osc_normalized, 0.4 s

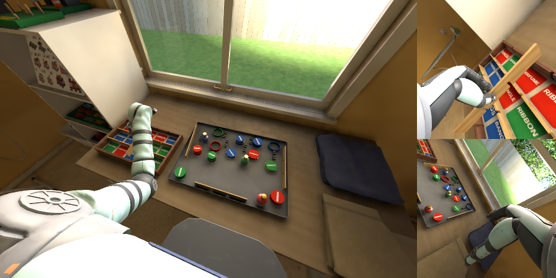R 298 -364 442, -1 0 -100, 92 39 -1, 81, tips 13 -10 103, 18 89 104, 3 90 105. L 444 537 120, 3 2 -100, 4 -100 -2, 0, tips 14 -32 104, 18 -45 105, 4 -44 105. Camera 103 25 664, 60 22 -77, 32 -95 -2

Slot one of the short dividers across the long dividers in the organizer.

[0.002, 0.002, 0.000, 0.000, 0.000, 0.000, -1.00, 0.000, 0.000, 0.000, 0.000, 0.000, 0.000, 0.000, 0.000, 0.000, 0.013, 0.389, -0.092, 0.023, -0.018, -0.161, 1.00, 0.000, 0.000, 0.000, 0.000, 0.000, 0.000, 0.000, 0.000, 0.000]
